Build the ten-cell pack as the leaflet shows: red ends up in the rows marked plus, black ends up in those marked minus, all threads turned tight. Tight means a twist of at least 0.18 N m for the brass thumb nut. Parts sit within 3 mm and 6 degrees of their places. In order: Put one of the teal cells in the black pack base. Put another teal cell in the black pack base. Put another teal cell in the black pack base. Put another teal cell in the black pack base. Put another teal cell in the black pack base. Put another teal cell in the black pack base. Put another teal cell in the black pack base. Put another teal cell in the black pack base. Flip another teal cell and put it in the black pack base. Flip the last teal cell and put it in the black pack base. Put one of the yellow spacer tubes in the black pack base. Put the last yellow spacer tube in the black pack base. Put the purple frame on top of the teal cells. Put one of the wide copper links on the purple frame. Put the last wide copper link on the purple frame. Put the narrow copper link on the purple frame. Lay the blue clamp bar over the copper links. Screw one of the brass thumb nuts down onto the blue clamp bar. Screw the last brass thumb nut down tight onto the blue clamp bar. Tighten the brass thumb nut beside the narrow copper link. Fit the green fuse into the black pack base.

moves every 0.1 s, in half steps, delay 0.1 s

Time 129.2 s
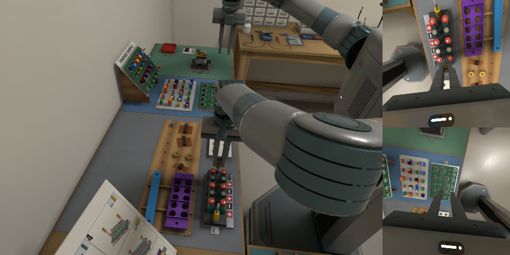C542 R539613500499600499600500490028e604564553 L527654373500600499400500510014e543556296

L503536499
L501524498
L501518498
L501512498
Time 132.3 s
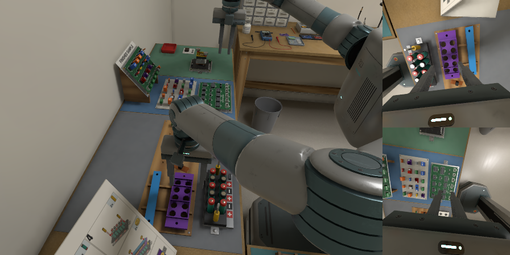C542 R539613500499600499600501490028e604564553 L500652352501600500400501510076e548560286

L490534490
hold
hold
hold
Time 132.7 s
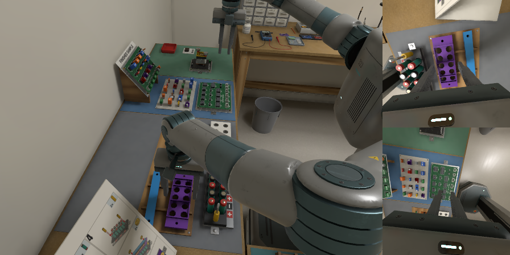C542 R539613500499600499600500490028e604564553 L497660350500600499400500510076e547565286

hold
L502510501502500501500
L501520503
L502528501
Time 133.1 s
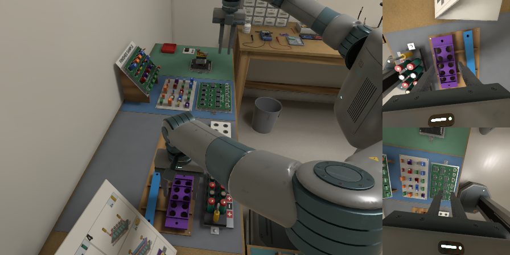C542 R539613500499600499600500490028e604564553 L497660350500600500400500510076e547565286

L502528501
L502520501e493508510
hold
hold
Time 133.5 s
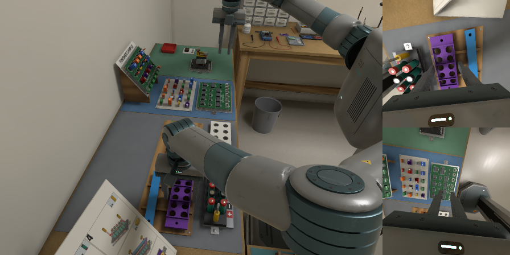C542 R539613500499600500600500490028e604564553 L497665350500600500400500510076e546567287

L503500499
hold
hold
L503498499500500500477
hold
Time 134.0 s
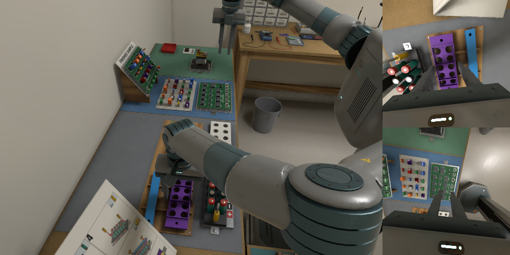C542 R539613500499600500600500490028e604564553 L497665350500600500400499510073e546567287

hold
hold
L501488498
L501472498
L507448499
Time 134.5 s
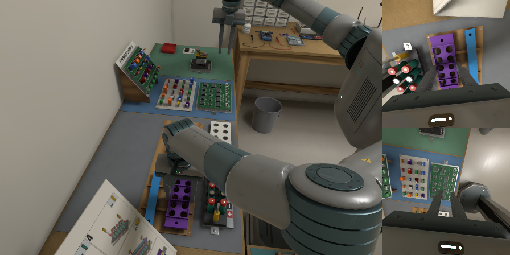C542 R539613500500600499600500490028e604564553 L497664350500600500400500510063e546566287

L518424501
L538408505
L566398508e527448480
L587400511e535444473
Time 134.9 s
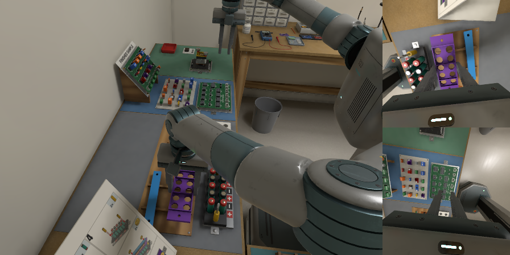C542 R539613500500600499600500490028e604564553 L500653350499600500400499510063e548562285

L603402512e538444473
L607420512e535456473
L607444512e528470477
L588478509e517486484
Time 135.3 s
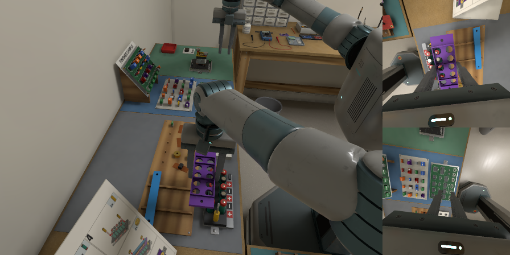C542 R539613500499600499600500490028e604564553 L516638353499600500400499510063e555553279

L558510506e505500496
L529524504
L512522502
hold
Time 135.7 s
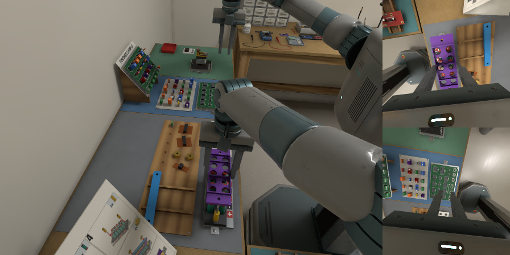C542 R539613500500600499600500490028e604564553 L525639354499600500400499510063e557552277

hold
hold
hold
L501504498
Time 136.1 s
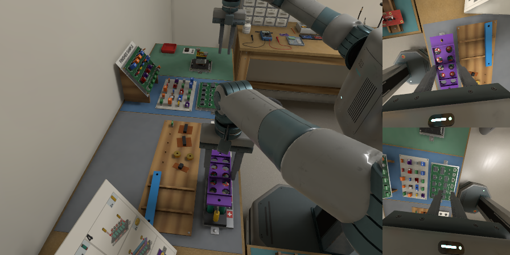C542 R539613500499600500600501490028e604564553 L525640354500600500400499510063e557552277

L501508498501500498500
L501512498
L503514499
L503510499
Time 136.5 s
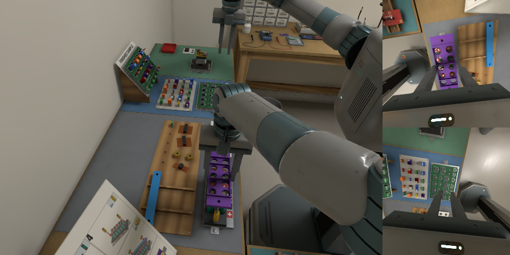C542 R539613500499600499600500490028e604564553 L525642354500600500400500510063e557553277

hold
hold
hold
L503512499
L503524499
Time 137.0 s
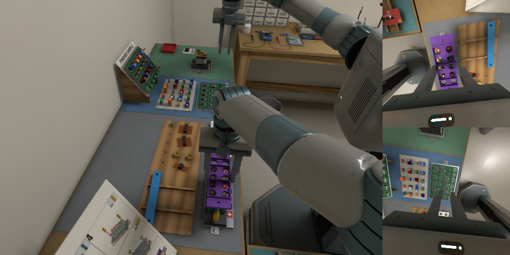C542 R539613500499600499600500490028e604564553 L525643354500600500400500510063e556554277

L503536499
L503538499
L503536499
L502530501
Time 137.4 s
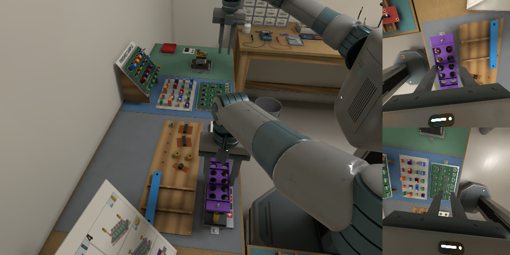C542 R539613500499600499600500490028e604564553 L525648354501600500400500510063e555557277

L502524501
L501520498
L501514498
hold
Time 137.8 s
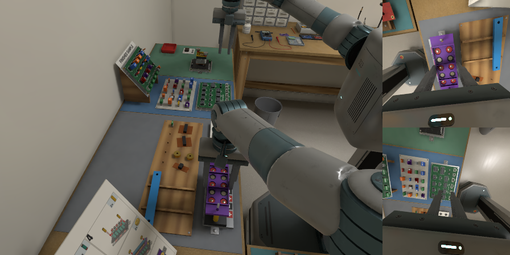C542 R539613500499600499600500490028e604564553 L525653354500600500400500510063e554559278

hold
hold
L503500499500500500511
hold
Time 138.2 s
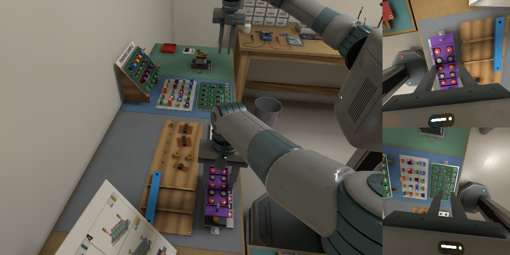C542 R539613500499600499600500490028e604564553 L525653354500600500400500510065e554560278

hold
hold
hold
hold
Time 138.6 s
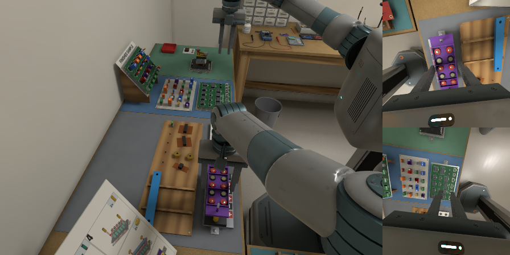C542 R539613500499600499600500490028e604564553 L525654354500600500400500510074e554560278

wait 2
L502482501
L502462501e504476505
L502434501
L501416503
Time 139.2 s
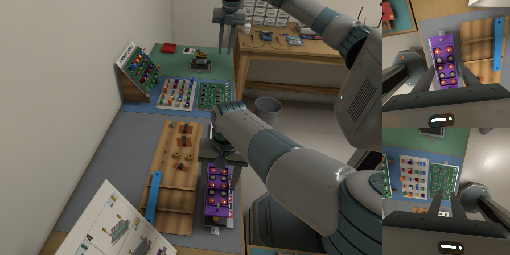C542 R539613500500600500600500490028e604564553 L525651354500600500400500510074e555557278

L492406523500498500500
L481412549500494500500
L466448579500492500500
L457490602500490500500e438482603
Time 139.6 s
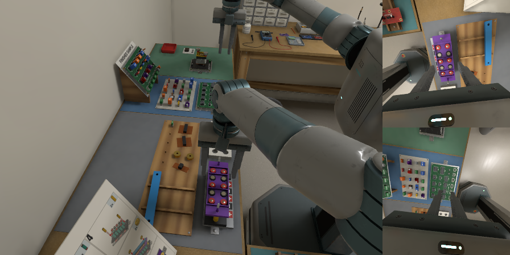C542 R539613500499600500600501490028e604564553 L524638356500600501400500509074e555552280

L452524615500490500500e429496619
L450540618500488500500
L450544618499488502500
L451546617501488503500
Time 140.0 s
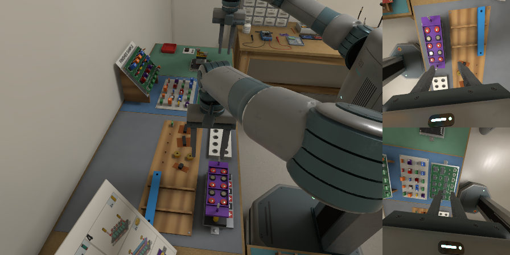C542 R539613500500600500600500490028e604564553 L515640376501600500400501502074e543550302

L450546618501490503500
L450548618502488501500e453538625
L448548617502488501500e460538629
L451550612502488501500
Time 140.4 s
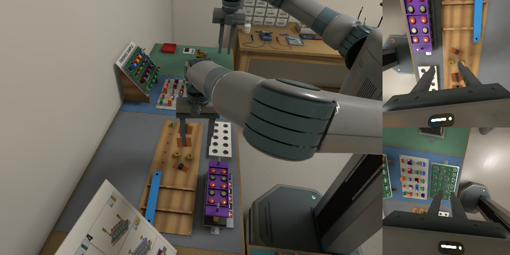C542 R539613500499600500600501490028e604564553 L506647395501600500400501495074e534555322

L455556601501490503500
L463560585501492503500
L475560559
L485552533
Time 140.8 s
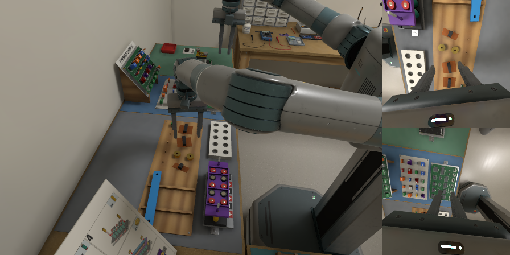C542 R539613501499600499600501490028e604564553 L500655410501600499400501490074e531561336

L493534512
hold
L500504500
hold
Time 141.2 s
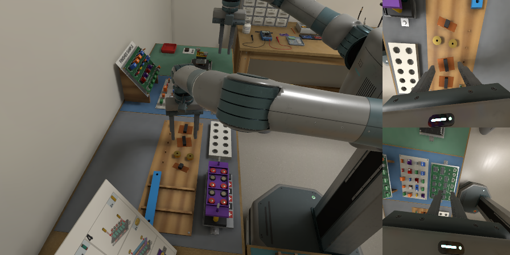C542 R539613500499600499600500490028e604564553 L498662415500600500401500489074e530566341

hold
hold
L501498498502498501460
L502498496502498501460
L502498496500500500466
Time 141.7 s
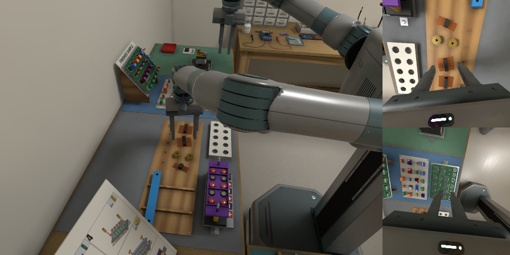C542 R539613500499600499600500490028e604564553 L497662415500600500401500489041e530566341

L504498497500500500500
L503498499
hold
L501504498
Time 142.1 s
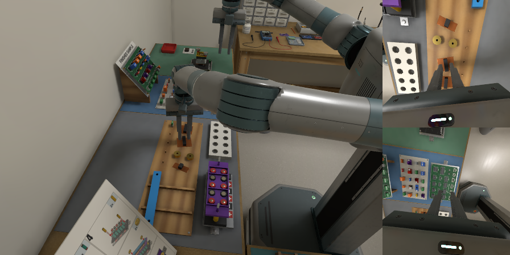C542 R539613500499600499600500490028e604564553 L498662415500600500401500489023e530566341

L501514498
L501524498
L503530499
L501524498
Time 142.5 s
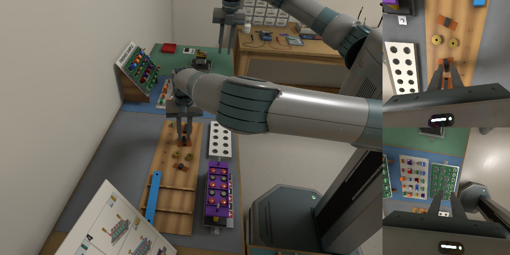C542 R539613500499600499600500490028e604564553 L498666415500600500401500489023e530568341

L501514498
hold
hold
hold
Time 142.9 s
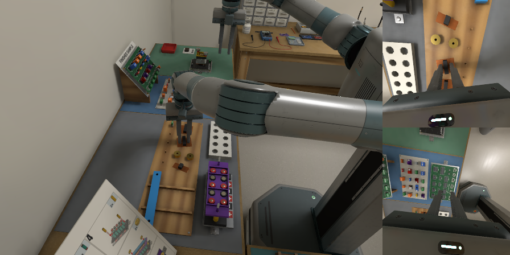C542 R539613500499600499600500490028e604564553 L497668415500600500401500489023e530569342

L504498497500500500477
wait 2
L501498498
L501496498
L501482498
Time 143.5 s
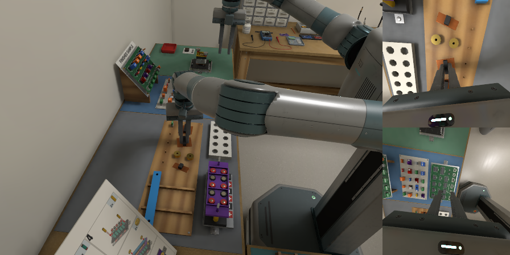C542 R539613500499600499600500490028e604564553 L498668415500600500401500489012e530569342

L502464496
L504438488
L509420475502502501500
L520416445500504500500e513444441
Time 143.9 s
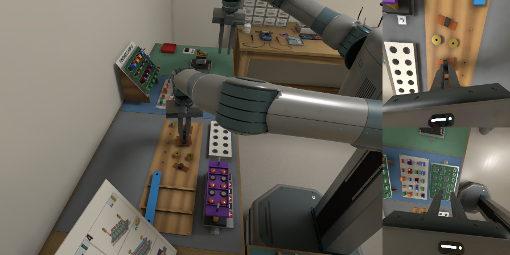C542 R539613500499600499600500490028e604564553 L498663415500600500401500489013e530567341

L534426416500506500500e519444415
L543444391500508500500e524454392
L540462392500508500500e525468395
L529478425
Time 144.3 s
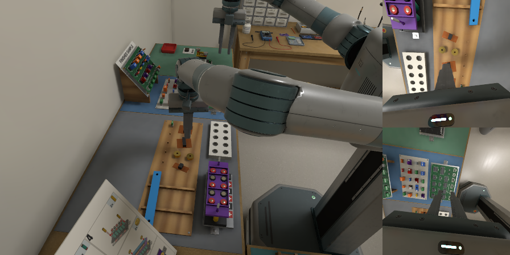C542 R539613500499600499600500490028e604564553 L502650402499600501400499492000e534556323

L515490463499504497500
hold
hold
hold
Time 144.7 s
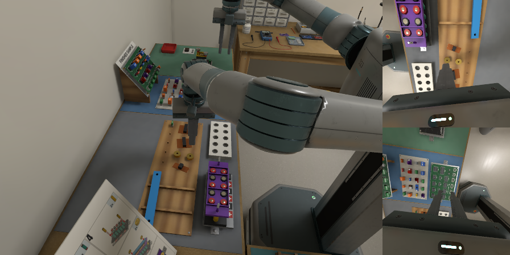C542 R539613500499600499600501490028e604564553 L505649395500600501400500494000e535555319

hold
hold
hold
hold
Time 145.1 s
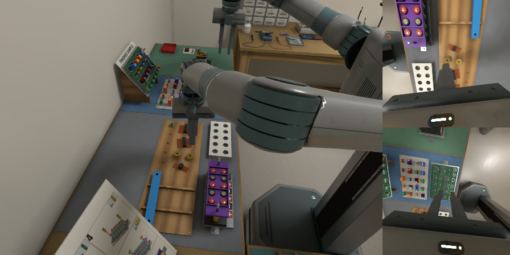C542 R539613500499600499600500490028e604564553 L505649395500600500400500495000e535555319

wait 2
L499490506500500500523
L495486518500498500500
L483504543
L473532567500496500500
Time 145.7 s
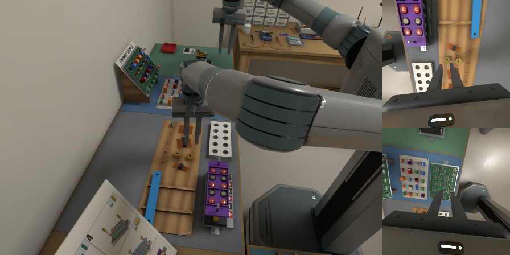C542 R539613500499600499600500490028e604564553 L505648396500600500400500494023e535555320

L470558581500494500500
L469568583
L477564565501496503500
L485554540
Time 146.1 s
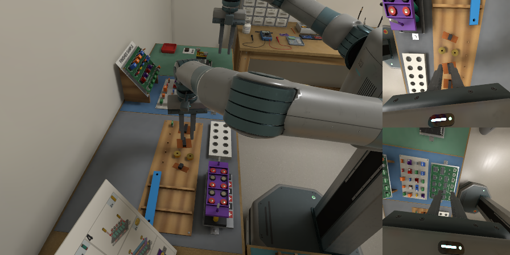C542 R539613501499600499600500490028e604564553 L499656409501600500400501491023e531563336

L493534517501498503500
hold
hold
hold
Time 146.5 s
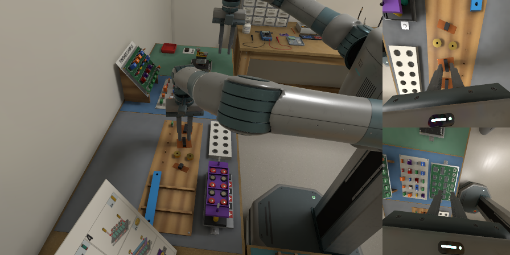C542 R539613500499600499600501490028e604564553 L498662413500600500400500490023e530566339

hold
L502510501
L501520503
L501528503
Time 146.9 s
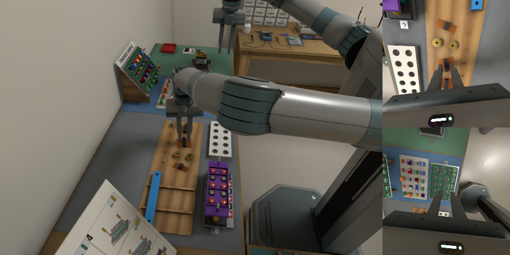C542 R539613500499600499600501490028e604564553 L498663413500600500400500490023e530566339

L500528500
L501520498
hold
hold
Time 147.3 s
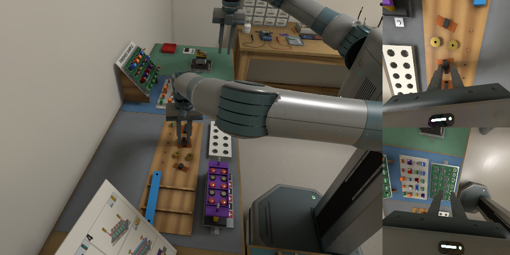C542 R539613500499600499600500490028e604564553 L497667414500600500400500490023e530569340

hold
hold
L501498498500500500477
hold
hold
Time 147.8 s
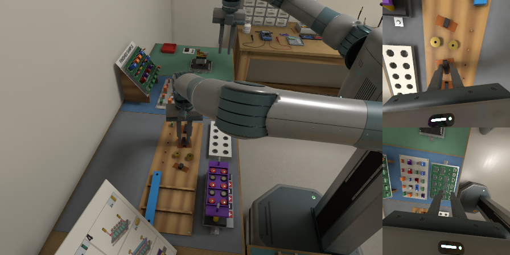C542 R539613500499600499600500490028e604564553 L497668414500600500400500490012e530569340

hold
L503490499
L503474499
L504450493e505470496
L507428483e507458483
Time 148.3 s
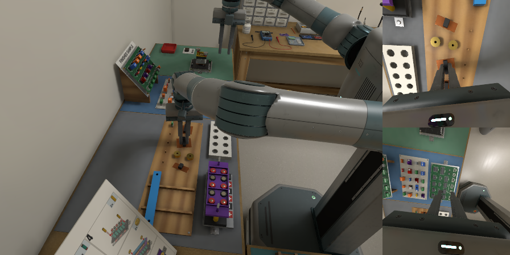C542 R539613500499600499600500490028e604564553 L497667414500600500400500490012e530569340

L515418460500502500500e511448458
L527420433500504500500e516448429
L538434405501508498500e522452400
L544450385501508498500
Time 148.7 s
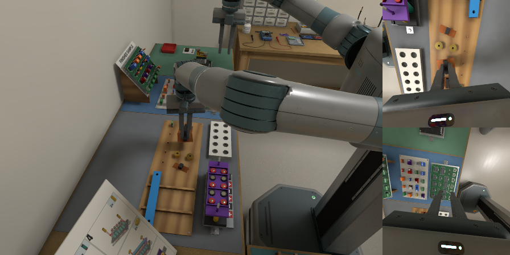C542 R539613501499600499600500490028e604564553 L499655409499600500400499491012e531561334

L547464375501510498500
L549470372498510499500
L549472372498510499500
L549474372498510499500
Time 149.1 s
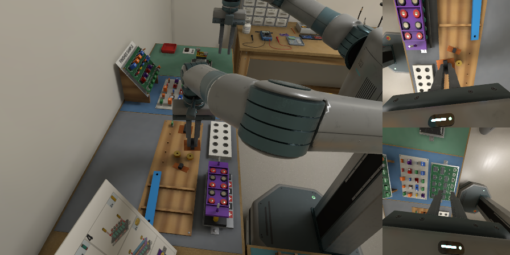C542 R539613500499600499600500490028e604564553 L506648390499600501400499497012e537555314

L549474372498510499500e556488380
L551474371499510497500e561492383
L550474373498510499500e567498384
L550474373498510499500e573504385
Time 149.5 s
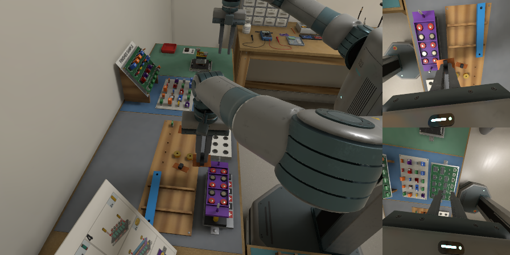C542 R539613500499600499600500490028e604564553 L514644370499600500400499502012e546552294

L547488380498510499500e572510396
L543506391498508499500
L533526418499506497500
L521538448
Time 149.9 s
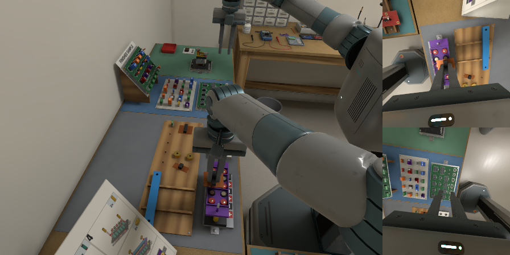C542 R539613500499600499600501490028e604564553 L522642348500600500400500508012e560555273

L512536474500502500500
L505524491
hold
L503500499
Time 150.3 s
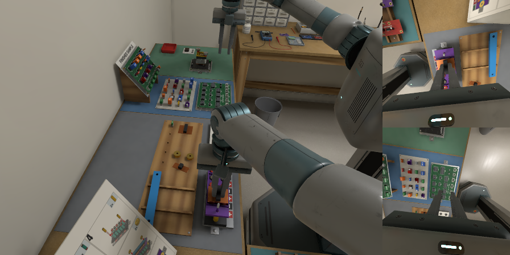C542 R539613500500600500600500490028e604564553 L524648344500600500400500509012e561558270

hold
hold
L502502501
L503508504
